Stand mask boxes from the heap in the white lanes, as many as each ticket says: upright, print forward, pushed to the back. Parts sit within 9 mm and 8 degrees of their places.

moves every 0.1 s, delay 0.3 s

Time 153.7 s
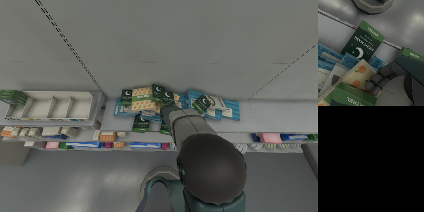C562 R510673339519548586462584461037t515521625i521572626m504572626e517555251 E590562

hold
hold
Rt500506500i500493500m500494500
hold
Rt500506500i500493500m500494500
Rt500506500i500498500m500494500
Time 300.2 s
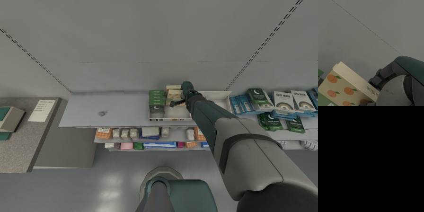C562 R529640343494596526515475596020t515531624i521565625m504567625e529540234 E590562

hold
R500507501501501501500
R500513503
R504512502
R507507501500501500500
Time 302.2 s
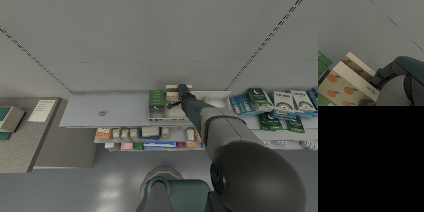C562 R528654349498596527507473596020t515531624i522565626m504567624e529548246 E590562

hold
R499500500501500500500m500503501
R499493499503499499500m500503501
R500486499507498498500m500503501
R500486498517499498500m500503500
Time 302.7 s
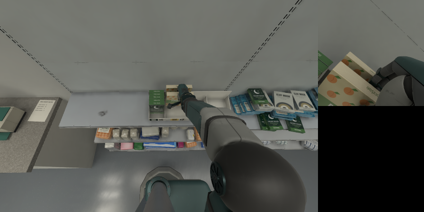C562 R527654349498596528507472596026t515527624i522568626m504568624e529548245 E590562

R500490498523500499500t500499500i500501500m500499500
R500495499517500499500m500496500
R500499502t500498500
R500500506m500498500
R500499506m500500501
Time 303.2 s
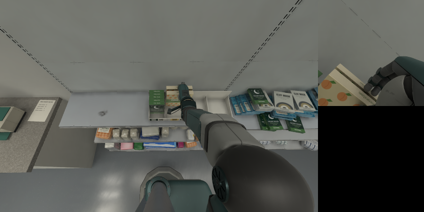C562 R528648350500586551504449586027t515527624i522568626m504570625e528547244 E590562

R500495494499500500500i499500500
R501490479498500500500m500501500
R504487465494501500500
R508485457488502500500
R511484452484502500500
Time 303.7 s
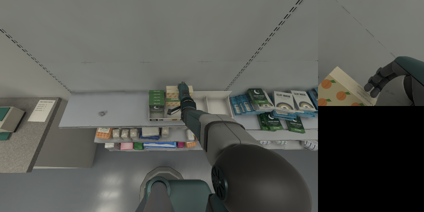C562 R528647349500585552504448585028t515526624i521569626m504568626e528547244 E590562

R512484449482503501500
R512484448481503501500
R512485449481503501500
R512487455483503501500
R510489464486502501500
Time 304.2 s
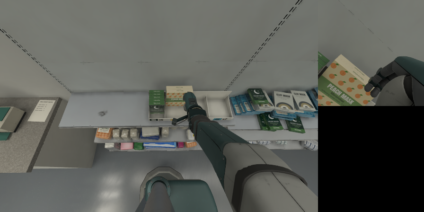C562 R533638321501596527508473596028t515525624i521569626m504569625e529532218 E590562

R506494479491501500500
hold
hold
hold
hold
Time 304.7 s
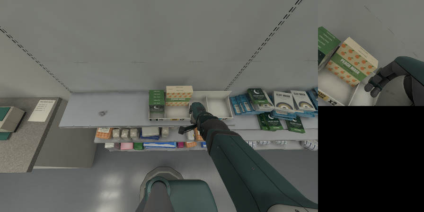C562 R537634305501600508512492599028t515525624i521569626m504569625e529528204 E590562

hold
B502500500
B507500500
B514500500
B522500500
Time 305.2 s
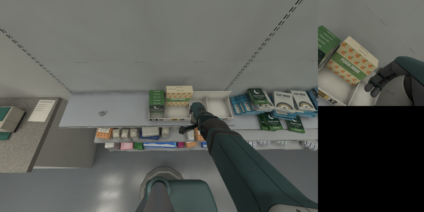C562 R537634305501600507512493599028t515525624i521569626m504569625e529528204 E590562

B529500500
B536500501
B543500501
B549500501
B554500501
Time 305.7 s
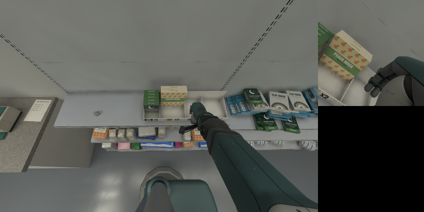C562 R537634305501600507512493599028t515525624i521569626m504569625e527528204 E590562

B559500501
B563500501
B566500502
B569500502
B571500502
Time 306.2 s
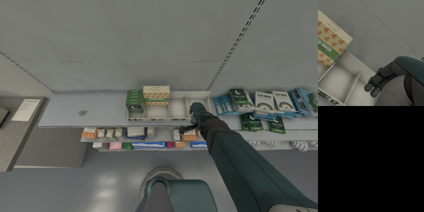C562 R537634305501600507512493599028t515525624i521569626m504569625e525528204 E590562

B571500502
B571500502
B571500501
B569500501
B567500502
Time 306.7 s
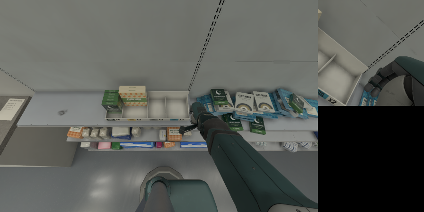C562 R537634305501600507512493599028t515525624i521569626m504569625e525528204 E590562

B564500502
B560500502
B556500501
B551500501
B544500501
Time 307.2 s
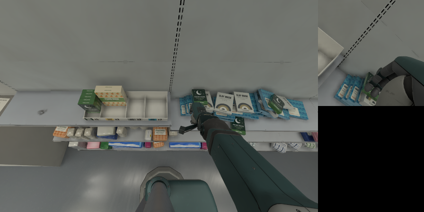C562 R537634305501600507512493599028t515525624i521569626m504569625e528528204 E590562

B538500501
B532500501
B525500501
B517500500
B510500500
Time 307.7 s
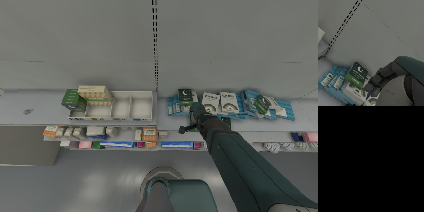C562 R537634305501600507512493599028t515525624i521569626m504569625e527528204 E590562

hold
hold
hold
hold
hold
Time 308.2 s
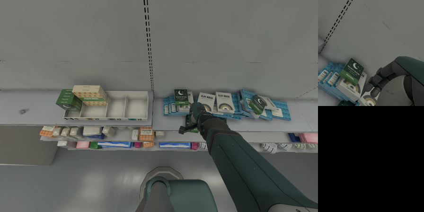C562 R537634305501600507512493599028t515525624i521569626m504569625e529528204 E590562

R515506499501504500500
R531512498503508500500
R543517498504510499500
R551519498504512499500
R554520497504512499500
